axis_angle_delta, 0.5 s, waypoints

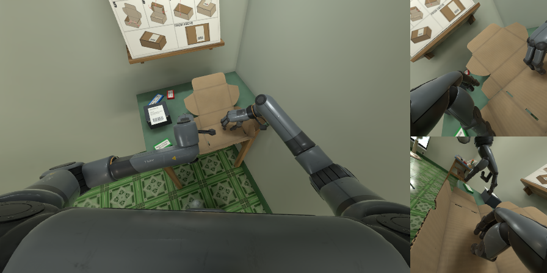R 560 -107 823, 2 23 -97, 9 97 23, 19, tips 17 29 123, 25 65 124, 6 65 124, -13 40 67. L 494 82 890, 13 2 -99, -96 -24 -13, 96, tips 16 13 122, 29 -105 124, 6 -103 125, -13 -40 67. Base. Head 2 58. Camera 116 2 1445, 53 2 -85, 3 -100 0

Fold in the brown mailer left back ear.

right position: -0.4 0.2 -1.2; rotation: 0.63 0.59 -0.51 1.2; gripper: 2.9; thumb: 0.2 -1.0 0.2; index: 0.0 0.0 0.0; middle: 0.0 0.0 0.0; ring: 0.0 0.0 0.0
left position: 1.5 1.5 -0.5; rotation: -0.86 0.45 0.24 11.5; gripper: 7.1; thumb: 0.0 -1.6 0.1; index: -0.2 1.7 0.1; middle: 0.0 1.4 0.0; ring: 0.0 0.0 -0.1
base: 0.0 0.0 -0.1
head: -0.1 -0.1
